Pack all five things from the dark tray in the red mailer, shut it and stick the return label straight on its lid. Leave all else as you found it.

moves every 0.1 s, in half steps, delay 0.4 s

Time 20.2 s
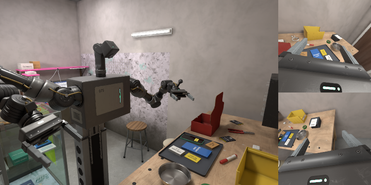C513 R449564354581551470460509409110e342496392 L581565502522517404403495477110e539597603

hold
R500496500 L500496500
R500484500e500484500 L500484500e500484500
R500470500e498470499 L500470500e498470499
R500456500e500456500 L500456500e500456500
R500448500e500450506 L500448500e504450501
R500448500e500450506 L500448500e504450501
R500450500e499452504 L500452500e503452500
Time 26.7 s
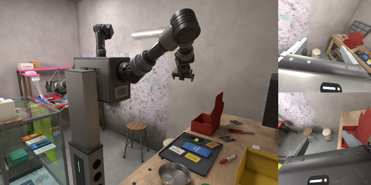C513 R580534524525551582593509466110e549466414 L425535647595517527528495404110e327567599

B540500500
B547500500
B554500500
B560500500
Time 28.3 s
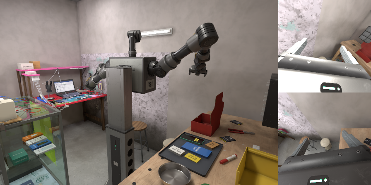C513 R632534593525551582594509466110e602466486 L476535716595517528529495404110e380567670

B525500500
B517500500
hold
B501500497
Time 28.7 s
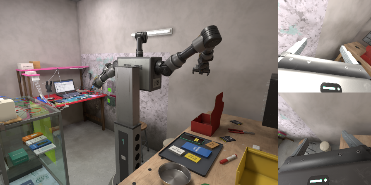C513 R644534610525551582594509466110e614466501 L488535732595518528529495404110e391567685

B499500492
B500500484
B500500477
B500500469
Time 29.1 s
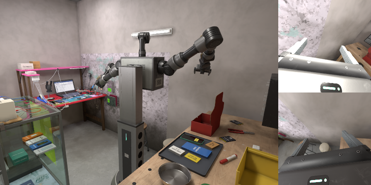C513 R648534615525551582594509466110e616466504 L492535737595518528529495404110e394567689

R503502500 L504500501 B500500464
L501498498 B500500458
B500500451
B500500446
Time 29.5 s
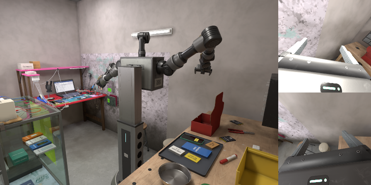C513 R648533608528551581592509462110e612466500 L497535737596517524525495403110e398567693

B500500441
B500500437
R501500498 L503500500 B500500432
B500500428
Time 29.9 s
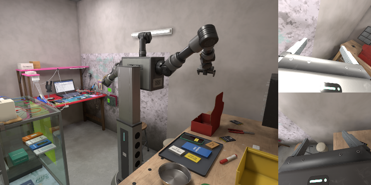C513 R649534587540551576586509449110e596466483 L519535736598517510511495401110e417567709

B500500424
B500500421
B500500419
B500500416
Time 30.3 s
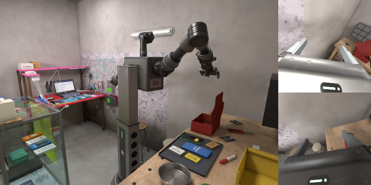C513 R646534558554551567574509434110e572466466 L547535730598517490491495401110e442567724

B500500417
B500500415
R498500499 B500500414
B500500413
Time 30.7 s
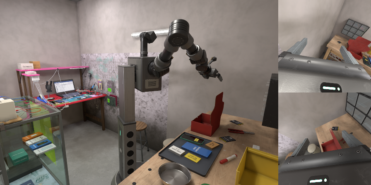C513 R634534525568551553556509418110e540466453 L579535715593517467468495405110e476567735

B500500416
B500500417
B500500419
B500500421
